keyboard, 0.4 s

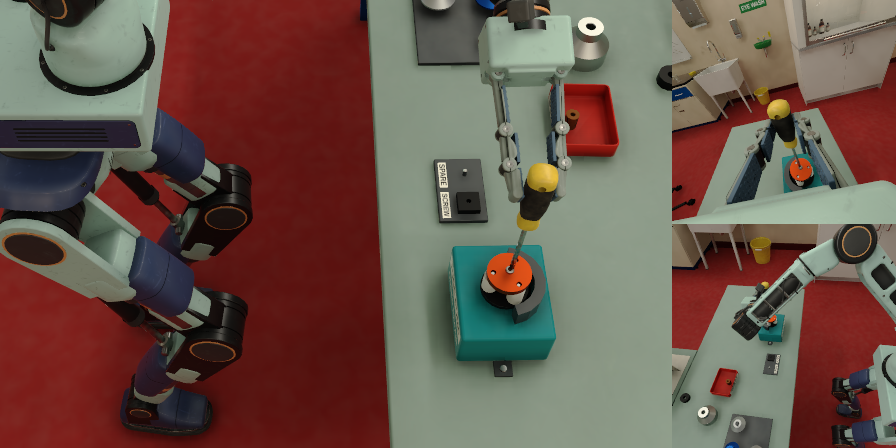R 224 844 599, 4 36 -93, -100 -1 -5, 32. Base. Camera 1891, 0 84 54, 100 -1 0

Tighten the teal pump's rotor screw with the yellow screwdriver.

> f6 s1 x10
